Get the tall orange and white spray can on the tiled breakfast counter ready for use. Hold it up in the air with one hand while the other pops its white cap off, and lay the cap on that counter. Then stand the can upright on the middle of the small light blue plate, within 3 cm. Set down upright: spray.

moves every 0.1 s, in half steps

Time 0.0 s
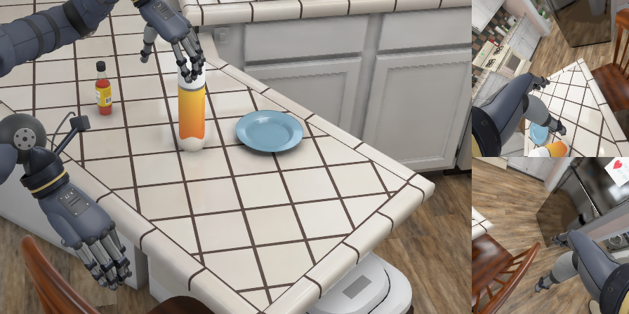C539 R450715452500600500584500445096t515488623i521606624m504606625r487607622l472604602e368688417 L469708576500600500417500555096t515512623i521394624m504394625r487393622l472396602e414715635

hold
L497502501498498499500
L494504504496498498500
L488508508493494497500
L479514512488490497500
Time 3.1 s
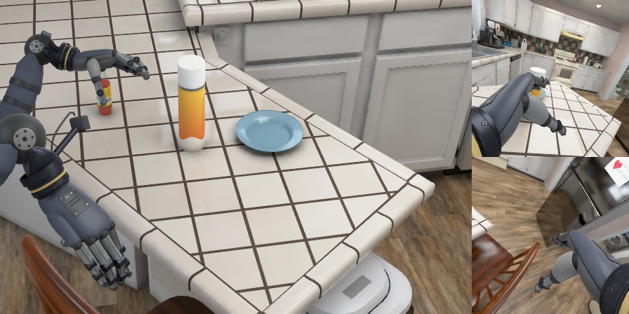C539 R450715452500600500584500445096t515488623i521606624m504606625r487607622l472604602e367688417 L440747613561549438421535449096t515512623i521394624m504394625r487393622l472396602e363784578

L499510511493494497500
L503518523486488496500
L505526533481484493500
L507530538477482492500e535504463
L510530540475480493500e554504459
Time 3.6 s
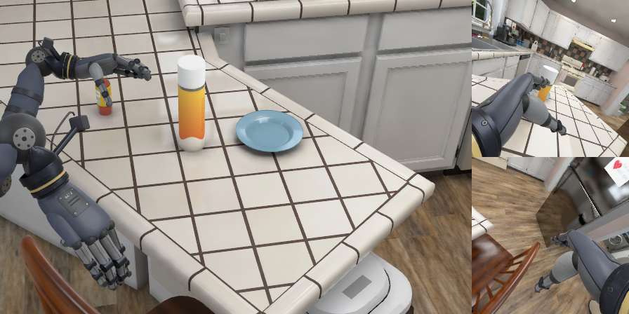C539 R450715452500600500584500445096t515488623i521606624m504606625r487607622l472604602e367688417 L442752621572535440431530434096t515512623i521394624m504394625r487393622l472396602e367784571

L515532540475478493500e547502464
L519532540475478493500e535500472
L520530538475478493500
L522526539473478492500
L523526537475480493500
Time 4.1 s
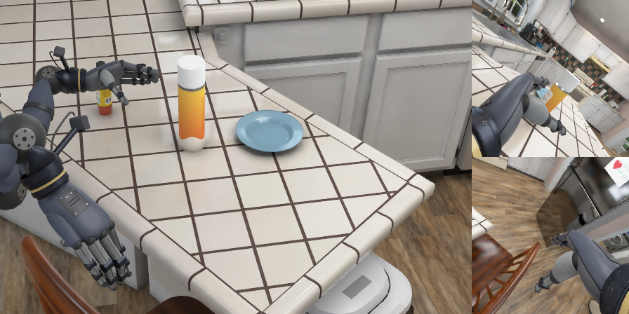C539 R450715452500600500584500445096t515488623i521606624m504606625r487607622l472604602e367688417 L448760632585515450448515416096t515512623i521394624m504394625r487393622l472396602e377784564

L525524536477480494500
L524522533477480494500
L522518528479482493500
L517512521485486495500
L511508514490490498500
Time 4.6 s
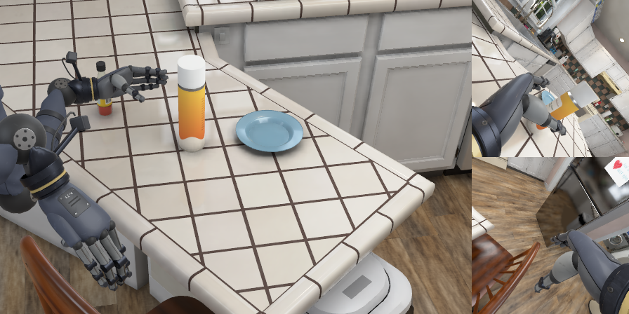C539 R450715452500600500584500445096t515488623i521606624m504606625r487607622l472604602e367688417 L454764640592501462462502408096t515512623i521394624m504394625r487393622l472396602e385783560

L507504508495494498500
hold
L502500501
L500500500
hold
L500500500
L507500499e510498498
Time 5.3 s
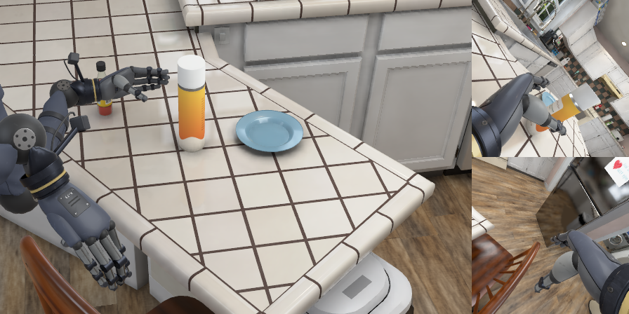C539 R450715452500600500584500445096t515488623i521606624m504606625r487607622l472604602e367688417 L455764641593500463463500407096t515512623i521394624m504394625r487393622l472396602e386783560

L515500496e515496496
L530498492
L545498488t500496501i500504501m500504500r500504500l500503502
L561500482t500489501i500512501m500512500r500512500l500509505
L573500476i500512501m500512500r500512500
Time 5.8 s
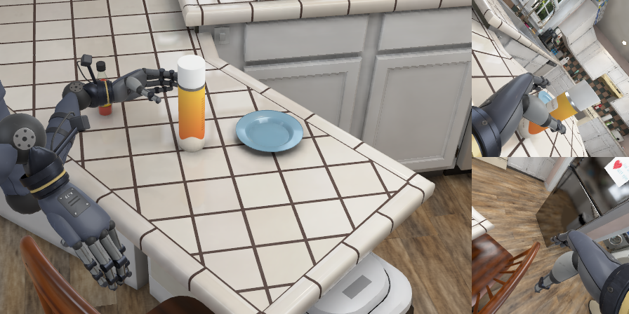C539 R450715452500600500584500445096t515488623i521606624m504606625r487607622l472604602e367688417 L465764638593500463463500407094t515508624i521400625m504398625r488398622l472399604e392781558

L576498473t500494500i500505500m500510500r500510500l501508504e542484480
L574500472t500495500i500504500m500505500l501503501e542482480
L564500476t500494501m500501500l500502501e534484483
L550500481t500485501i500508500m500503500
L533498486t500497500i500501500m500501500
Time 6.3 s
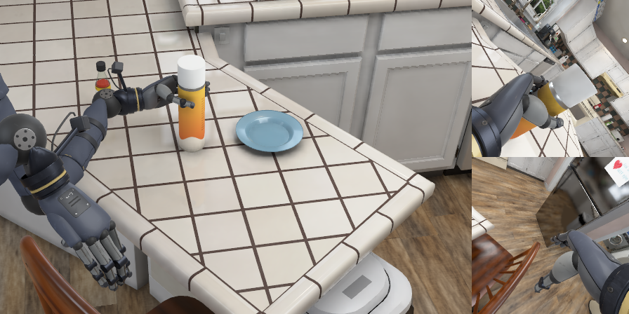C539 R450715452500600500584500445096t515488623i521606624m504606625r487607622l472604602e367688417 L483764632593500463463501407071t515495625i521410626m504408625r488408622l472407608e402777553

L519500491t500492500i500503500m500504500l500499500
Lt500507499i500497500m500499500
Lm500499500
Lt500504500i500503500m500504500r500504500l500499500
Lt500501500i500504500r500505500
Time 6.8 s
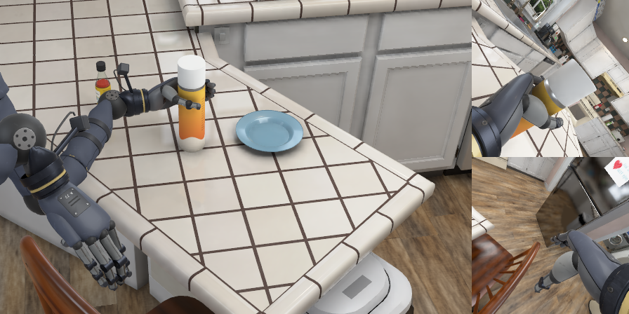C539 R450715452500600500584500445096t515488623i521606624m504606625r487607622l472604602e367688417 L486764631593500463463501407072t515497624i521410626m504410625r488408622l472406607e403776553

Lr500505500
Lt500501500i500504500m500505500r500505500
Li500504500m500505500r500505500
Li500504500m500505500r500505500
Li500504500m500505500r500505500
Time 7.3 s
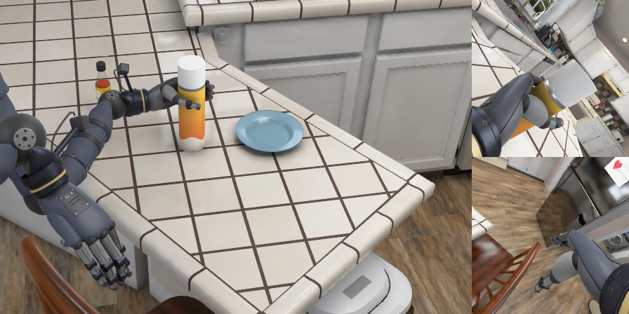C539 R450715452500600500584500445096t515488623i521606624m504606625r487607622l472604602e367688417 L486764631593500463463501407064t515497625i521417626m504418625r488417622l472406607e403776553

Li500505500m500505500r500505500
Lm500505500r500505500
Li500505500m500505500r500505500
Li500505500m500505500r500505500
Li500506500m500505500r500505500
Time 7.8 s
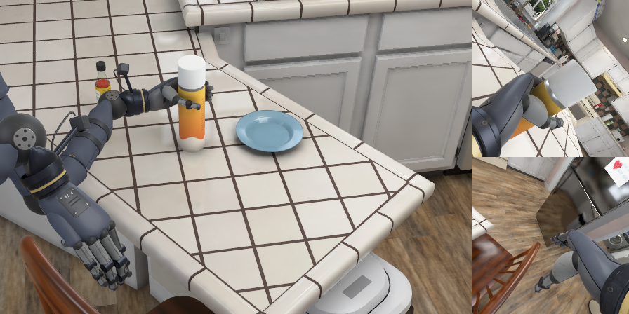C539 R450715452500600500584500445096t515488623i521606624m504606625r487607622l472604602e367688417 L486764631593500463463501407058t515497625i521423626m504425625r488423622l472406607e403776553

Li500506500m500505500r500505500
Li500506500m500505500r500505500
Li500506500m500505500r500505500
Li500500499m500505500r500505500
Li500499500m500505500r500505500
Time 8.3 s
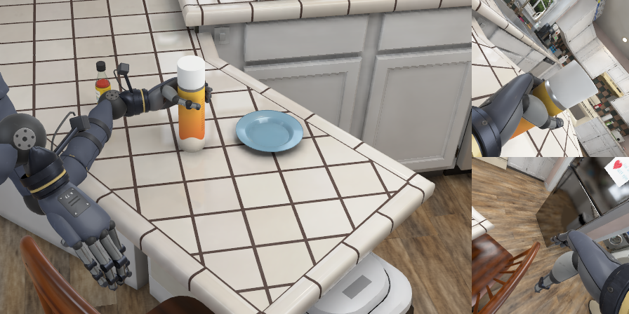C539 R450715452500600500584500445096t515488623i521606624m504606625r487607622l472604602e367688417 L486764631593500463463501407051t515498625i521431626m504433625r488431622l473407608e403776553

Lm500505500r500505500
Lm500505500r500505500
Lm500505500r500501500
Lm500505500
Lm500505500r500499499
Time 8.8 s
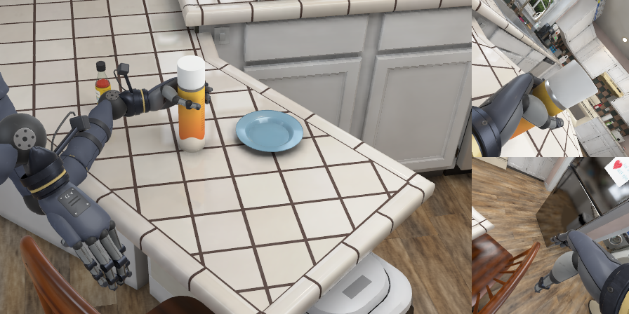C539 R450715452500600500584500445096t515488623i521606624m504606625r487607622l472604602e367688417 L486764631593500463463501407048t515498625i521429626m504440626r488435622l472407608e403776553

Lt500492500i500505499m500502499r500502499l500501500
Lt501477499i500512497m500505497r500503499l500502501
Lt502464495i499519494m500508495r500504499l500503501
Lt502464494i499518494m500510494r500505498l500503501
Lt501470495m501510495r500506498
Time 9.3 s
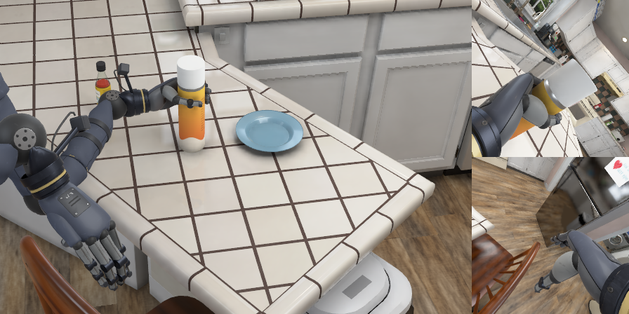C539 R450715452500600500584500445096t515488623i521606624m504606625r487607622l472604602e367688417 L486764631593500463463501407032t516486623i520434624m504442624r488436621l472410609e403776553

Ll500504501
Ll500503501
Lt500474496i500515496
hold
L500498500
Ll501501500
R500500500503500499500
R501502503503498497500 L498496499
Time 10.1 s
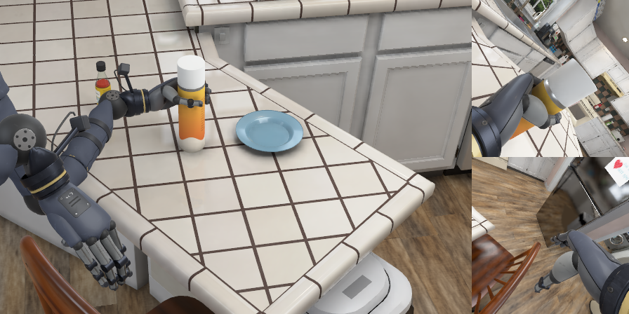C539 R450715452500600501584500445096t515488623i521606624m504606625r487607622l472604602e367688417 L486764631593500463463500407032t516485623i521435624m505443624r487436621l473411609e403776552

R503506503510496493500 L498490499
R506508505518494490500 L500484500
R510512507523492488500 L501476498500500500500
R511516509526492486500 L500472496
R511518509530492483500 L502466492
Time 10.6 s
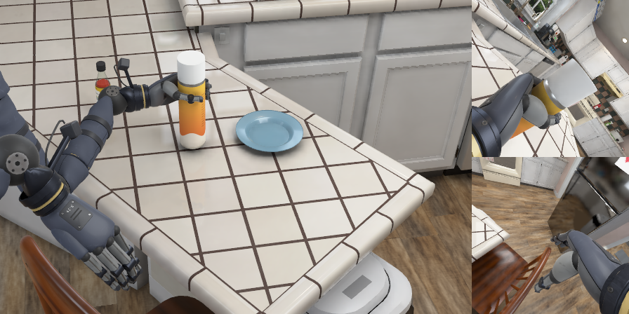C539 R453718455510597520587501451096t515488623i521606624m504606625r487607622l472604602e365695412 L486760630593500463463500407031t515485623i521435624m505443624r487436621l473411609e404776552

R513518510531490481500 L502462490500502500500
R513518510531490481500 L504460486500506500500
R514518513530490483500 L506458483497508501500t500474497m500509497r501506498
R514518513530490483500 L509456480496512498500e519492502
R514520513532490482500 L512456475496514498500
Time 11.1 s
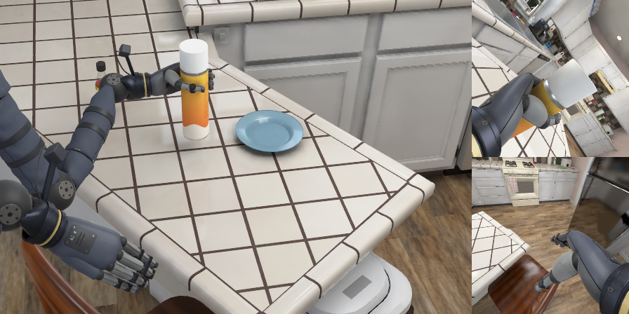C539 R458723460522585548592499460096t515488623i521606624m504606625r487607622l472604602e359709408 L489749626590497457457498410032t515486623i521435624m505442625r488436621l473411609e407774552

R515520511532490482500 L512458468496514498500
R515520511530490483500 L511462466496514498500
R515520511530490483500 L513464462495514498500
R514520513531490481500 L513466462495514498500
R514522513531490481500 L514470460496514498500i500514497
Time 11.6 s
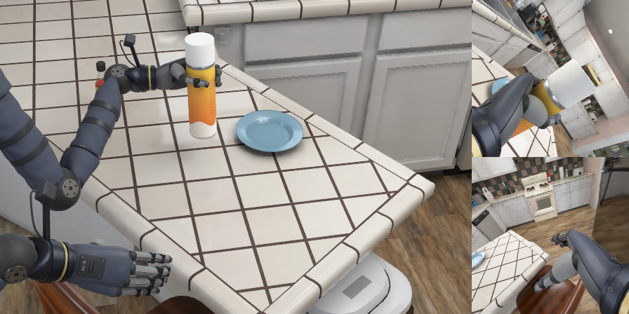C539 R463728465528563573595494469096t515488623i521606624m504606625r487607622l472604602e355724408 L492740615583493445445495417033t515486624i521435624m505442625r488436621l473411609e411772552

R514522513530490483500 L512474459496514498500
R514520513529490485500 L511478461497512497500
R513516510526492486500 L511482466497510497500
R510512507520494489500 L510484469496510498500
R506508505512496492500 L507486475498510499500
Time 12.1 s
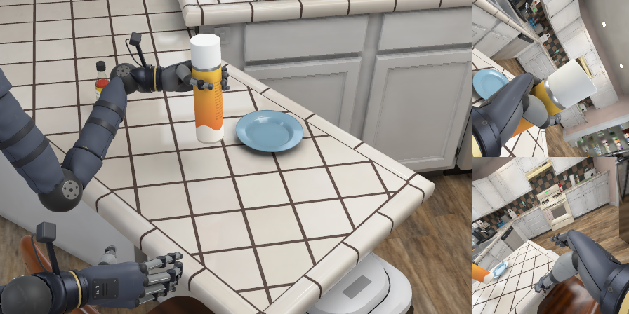C539 R467731468528541587596489474096t515488623i521606624m504606625r487607622l472604602e354737414 L496735606577489437436494423033t515486624i521434624m505442625r488436621l473411609e412771550

R503504503507500494500 L504488482500506500500t502473496l499500500
hold
R497498501500500500500 L499496497
L498496499500500500500
hold
hold
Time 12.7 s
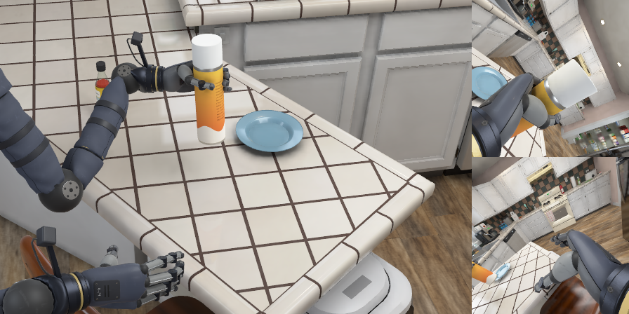C539 R467732469529539587596488474096t515488623i521606624m504606625r487607622l472604602e355739415 L496734604576488436435494424032t515486623i521434624m505442625r488436621l472411609e412771549

hold
R496498498
hold
R496498498 Lt503474496m500508496l501500500
hold
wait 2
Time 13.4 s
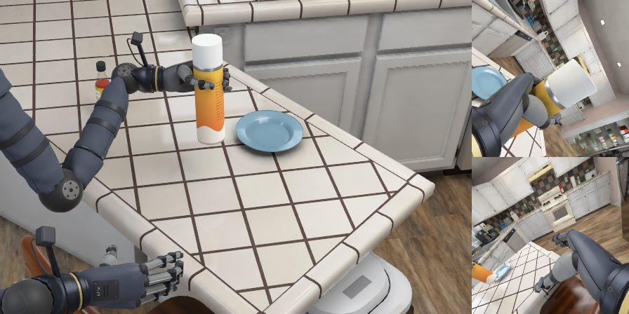C539 R467731468529539587596488474096t515488623i521606624m504606625r487607622l472604602e354739415 L496734604576488436435494424032t516485623i521434624m505442624r488436621l473410609e412771549

L499492497
L503484493500502500500
L509472484498502499500m500508497l500499500e500500504
L516462474499504497500e496504509
L519452463497506497500e494506513
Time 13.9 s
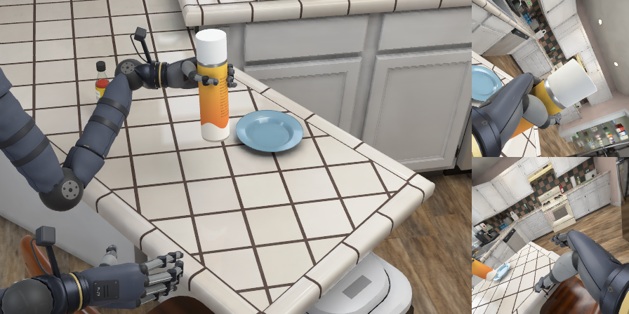C539 R467731468529539587596488474096t515488623i521606624m504606625r487607622l472604602e354739415 L499728600574486434433494426032t516485623i521434624m504442625r488436621l472408608e412771550

L523442449495508496500i499514496l500499500e495508515
L525438432496510494500t501475497r501505499l500497499e493510516
L523436416496514494500e489510519
L520438399494518493500e486510520
L512444382493522492500i500513497m500507497l501498499e483512518
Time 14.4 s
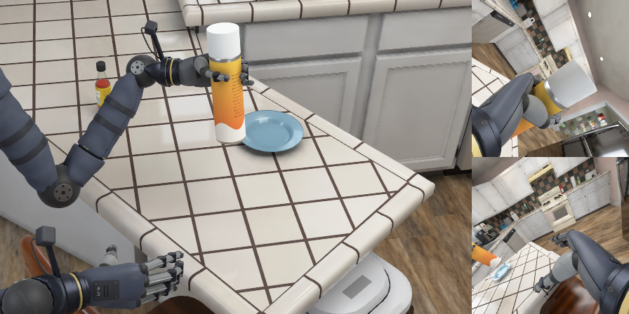C539 R467731468529539587596488474096t515488623i521606624m504606625r487607622l472604602e354739415 L505713580565479427425495434032t515485623i520434624m504442625r488436621l472405607e410773555

L504456367492524494500e480516519
L494468354492528494500l501498499e476516520
L480482346492532494500e471518520
L467494346490534493500e467518524
L457508355490534493500r500505498l500498499e464518530
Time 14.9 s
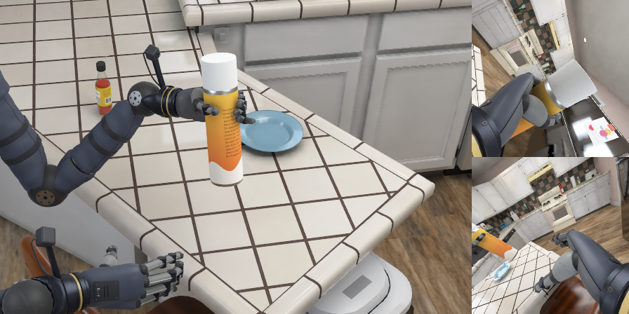C539 R467732468529539587596488474096t515488623i521606624m504606625r487607622l472604602e354739415 L501706540542469415410496457032t515485623i520434624m504442625r488436621l473403606e403778560

L451518367491534496500e466516535
L446526383493532497500e471512539
L446528403495528498500e476508542
L450526422495524498500e483504543
L458522439496520498500e491502540
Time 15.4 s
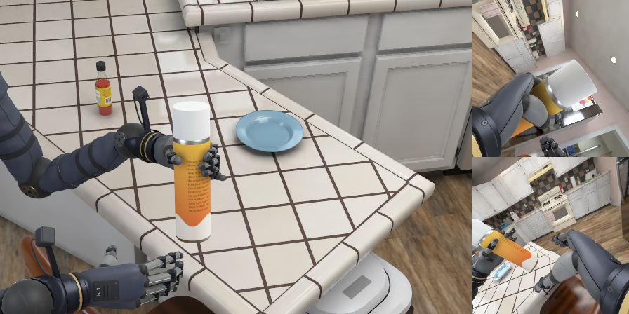C539 R467731468529539587596488474096t515488623i521606624m504606625r487607622l472604602e354739415 L487713509516461409401497484032t515485623i520434624m504442624r488437621l473402606e395780570

L467518456498514499500e496500533
L476512471498510499500
L483506484498506499500r500504499l499499499
hold
hold
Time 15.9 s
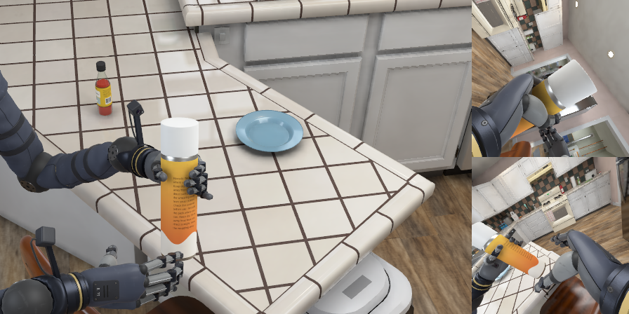C539 R467732468529539587596488474096t515488623i521606624m504606625r487607622l472604602e354739415 L481716501508459409400497492032t515485623i520434624m504442624r488437621l473403606e394780575

L500496500l499499500
hold
hold
R499500506 L493496492l500498499
R503504512 L487496485
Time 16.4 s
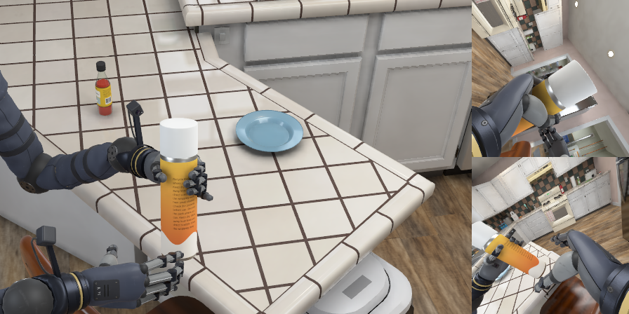C539 R467732469529539587596488474096t515488623i521606624m504606625r487607622l472604602e354739415 L480716500508460409400497492032t515485623i520433624m504442624r488437621l472402605e394781574

R506508525 L480496471e493504486
R512514536t500502501i500498501m500498500r500498500l500498501 L473498459t502473496i500514497m501509496r500506498l501501500e491504485
R516520551t500510501i500490501m500489500r500489500l500492504 L473498463e488506477
R520524562t500511501i500489501m500488500r500488500l500492504 L480496476l500499500e487506476
R521528569t500507500i500489500m500488500r500489500 L491496487t503474496i500515496l500512504e492502483
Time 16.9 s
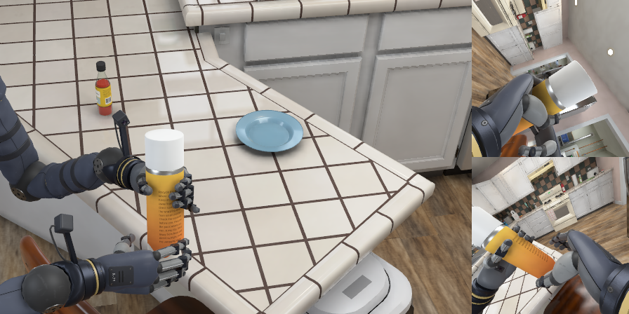C539 R471737482529539588596488474083t515498624i521595626m504596625r488596622l472597606e359740420 L475716492508459409400497492032t514485623i521433624m504443624r488437620l472401605e391782569

R523528570t500505500i500496500m500495500r500495500l501495502 L497496497500502500500e498500495
R520526562t500504500m500499500r500497500 Ll501507503e500502500
R515520549t500513501i500495501m500497500
R507514532t500504500i500499500m500499500
R504506520t500499500 L496496498i500515496l501500500
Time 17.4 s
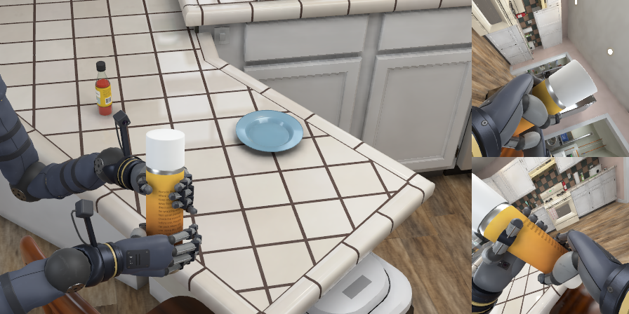C539 R476743495529539588596488474070t515505625i521590626m504591625r488592622l473593607e365743429 L475716492508459409400497493031t516485623i521434624m504443624r488438620l472407608e391782568

Ll501498499
Rt500497500
hold
Ri500496500m500495500r500495500l500490502 Li500514497m500507497l500499499
hold
Ri500496500m500495500r500495500l500491501
